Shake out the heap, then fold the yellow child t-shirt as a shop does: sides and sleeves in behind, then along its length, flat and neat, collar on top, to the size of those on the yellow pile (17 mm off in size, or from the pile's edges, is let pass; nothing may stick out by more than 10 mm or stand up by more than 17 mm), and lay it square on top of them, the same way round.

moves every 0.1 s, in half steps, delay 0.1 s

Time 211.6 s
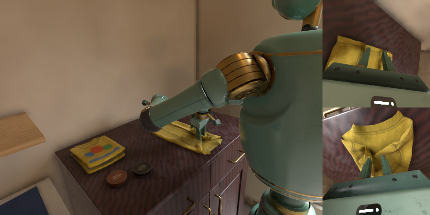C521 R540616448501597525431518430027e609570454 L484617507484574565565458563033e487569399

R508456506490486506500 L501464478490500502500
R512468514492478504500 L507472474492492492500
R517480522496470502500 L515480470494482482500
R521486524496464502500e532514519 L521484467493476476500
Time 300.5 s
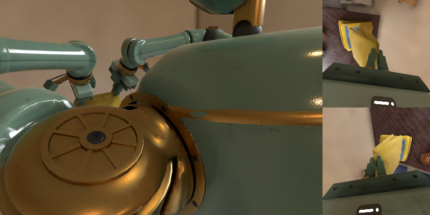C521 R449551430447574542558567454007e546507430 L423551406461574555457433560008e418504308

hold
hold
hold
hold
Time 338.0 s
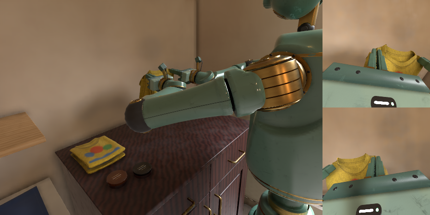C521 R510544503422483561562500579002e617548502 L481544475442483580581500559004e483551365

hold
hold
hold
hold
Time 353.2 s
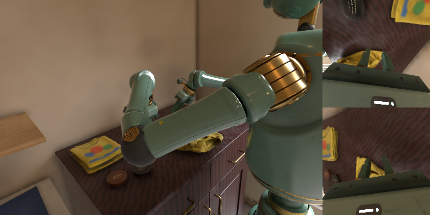C521 R510596481444582512553524581032e610569489 L478591424496597526440477576033e484560341

R488500482516466498500 L507498478
R486500484516466498500 L508498480498504498500
R488504484514466498500 L508498480496504496500
R488504484514466500500 L506498480496504496500
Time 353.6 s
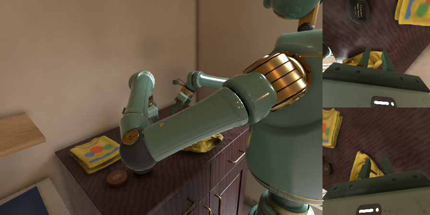C521 R507597478443582507532514594032e608568489 L480591420499597525441479578033e484560337

R488502484514466500500 L508498480498502496500
R488502482516466500500 L507498478498502496500
R486502480514466500500 L507498478496504496500
R475514477508470502500 L514504484496506498500
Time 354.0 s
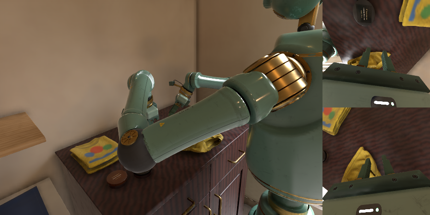C521 R504597474442582502507503600032e606566488 L481590415502597523443483580033e484558334

R465528469502474506500 L524510491498508498500
R461536465500476508500 L530516493498508498500
R459536465498476508500 L530516493496508498500
R459534465498478510500 L528514493496508498500
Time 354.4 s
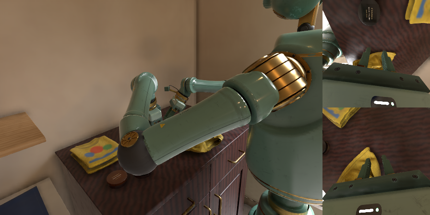C521 R497603468440580493488500599032e602568484 L486593413504598520447485583033e485559332

R461532465498478510500 L528512493498508498500
R477520477 L518508496498506498500
R492506490500496502500
L502500500
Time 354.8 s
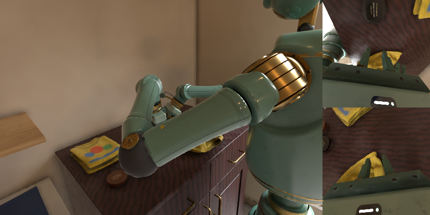C521 R490609463438577484476500597032e597570479 L490595412506598518451487586033e485560332

hold
R500502500
R490514494
R478526489
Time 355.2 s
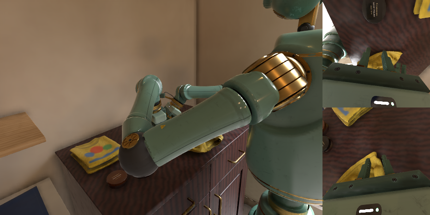C521 R490609463438577485476500597032e597570479 L490595412507598518451487586033e485560332

R470534483
R472534485e469492475
R482528488e478482493
R494520496e488478506
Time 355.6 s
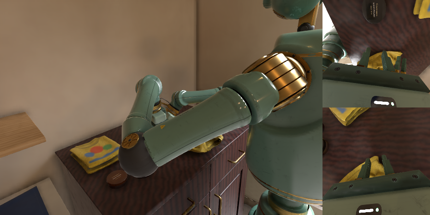C521 R484616460438577485476500597032e591570473 L490595412507598518451487586033e485560332

R500518498e492478510
R500518498e490472510
R500518494498498500500e486464512
R500516498e484458512
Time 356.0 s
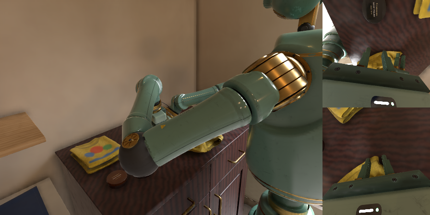C521 R484620459437576485476500597032e589565474 L490595412506598518451487586033e485560332

R502510504500500500500e488470508
hold
hold
hold
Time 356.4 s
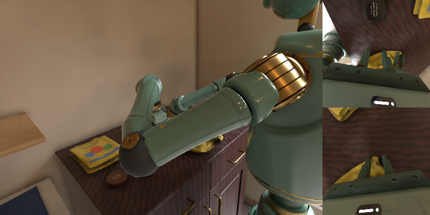C521 R484622459437576484476500597032e587559476 L490595412507598518451487586033e485560332

R502500496500500500497
R502500494
R504500492
R504500492
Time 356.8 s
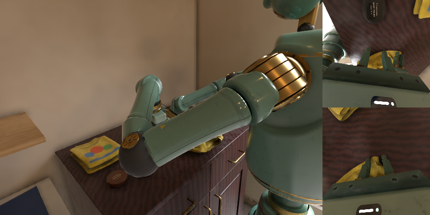C521 R484622459437576484476500597032e587559476 L490595412507598518451487586033e485560332

R502500492
R502500494500500500497
hold
R502500498500500500497
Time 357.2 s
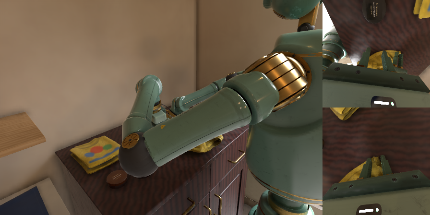C521 R484622457437576484476500597026e587559476 L490595412507598518451487586033e485560332

hold
R500500500500500500497
hold
R500500500500500500497
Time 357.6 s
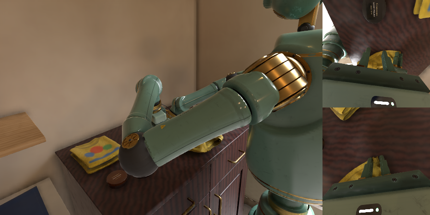C521 R484622457437576484476500597020e587559477 L490595412507598518451487586033e485560332

hold
R502500500502500500497
hold
R500500500500500500497
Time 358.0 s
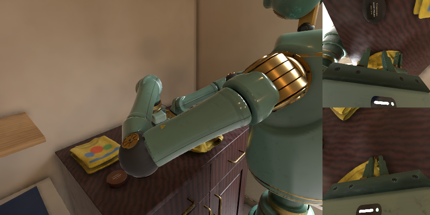C521 R484622457437576484476500597015e587559477 L490595412507598518451487586033e485560332

hold
R500500500500500498497
hold
R500500500500500500497
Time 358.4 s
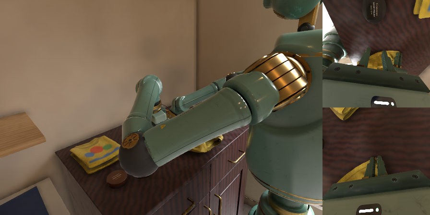C521 R484622457438577484476500597008e587559476 L490595412507598518451487586033e485560332

hold
hold
R500486504
R500474508
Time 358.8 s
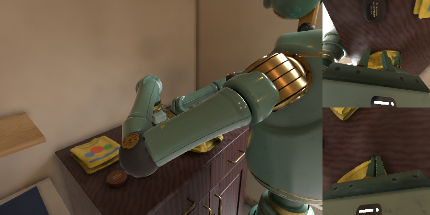C521 R484622457438577484476500597003e587559476 L490595412507598518451487586033e485560332

R500466510
R502468510
R502468510
R500468514500502500500
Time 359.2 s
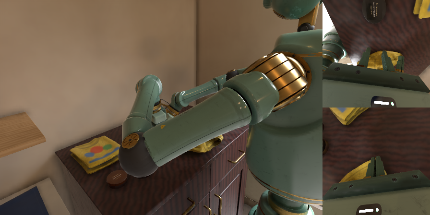C521 R484616459438576484476500597003e588556479 L490595412507598518451487586033e485560332

R503464532500512502500
R507462550500524502500
R509460562500530502500
R509460564500532502500
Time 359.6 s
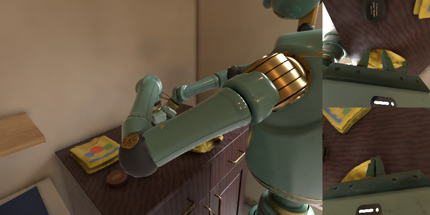C521 R485609466436576490484500599003e590552483 L490595412507598518451487586033e485560332

R507458564500534504500
R509462562500532504500
R511478564500532502500
R516494566502530500500
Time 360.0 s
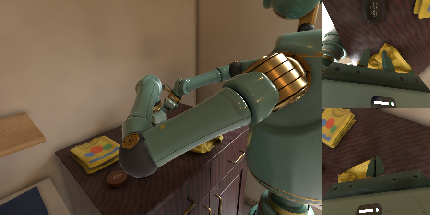C521 R487600480433574506510501599003e594547488 L490595412507598518451487586033e485560332

R518502568502530500500
R520502568502530502500
R520502568500530502500
R520502568500530502500
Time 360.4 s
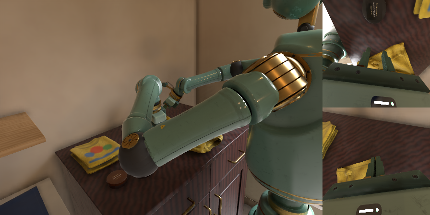C521 R490601495436574521532500595003e596546490 L490595412507598518451487586033e485560332

R520502566502530500500
R519504564502530500500e502496502
R525512559502526502500e506498506
R529522551502522502500e514510506
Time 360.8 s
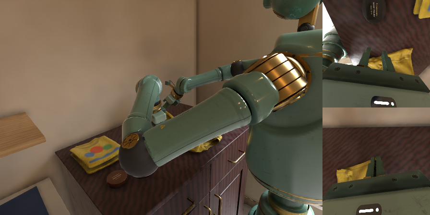C521 R494602508441573535551500586003e598546491 L490595412507598518451487586033e485560332

R533526547502520502500e516516506
R533528545502520502500
R533526547504520502500
R531526543504518502500
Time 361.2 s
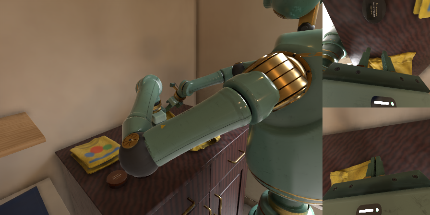C521 R501607519446572544563500578003e601549493 L490595412507598518451487586033e485560332

R521516528502512502500
hold
hold
hold
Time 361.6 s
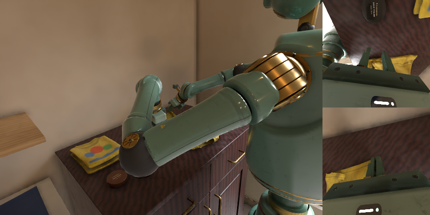C521 R504610524448571548568500573003e602551493 L490595412507598518451487586033e485560332

hold
hold
L498500510502514506496
L496500520502528512500
L497500526502536514500e503518532
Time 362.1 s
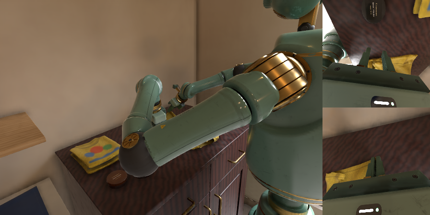C521 R504610523448571548568500573003e602551493 L490595413506598518454486588028e485560333

L497498528502536514500e505518532
L497498526502534514500
L497498526502534516500
L499500526502534516500
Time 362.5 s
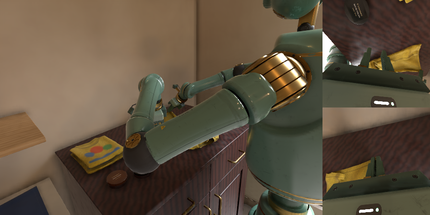C521 R504610523448571548568500573003e602551493 L489595419501598519479482596029e486563339

L497500526502536514500
L497500526502536514500
L497498526504534514500
L499498526504534514500
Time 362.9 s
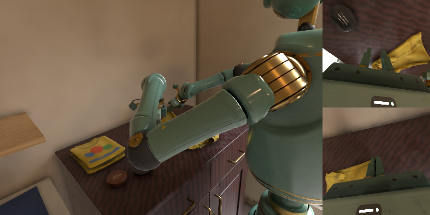C521 R504610523448571548568500573003e602551493 L488595424496598521507480598029e487566344

L499500526502534514500e511520524
L497500528502534516500
L497500528502536514500
L499498526502536514500
